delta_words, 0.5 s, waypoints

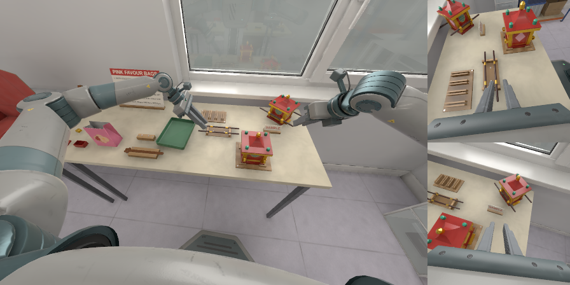R 347 389 425, -3 84 55, 100 0 6, 25. L -48 487 523, 60 80 -6, -9 -1 -100, 25. Base. Camera 570, 0 77 64, 100 0 0

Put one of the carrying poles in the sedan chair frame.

R right 0 tipaway 0 L left 19 down 32 away 16 tipaway 0 B500499500
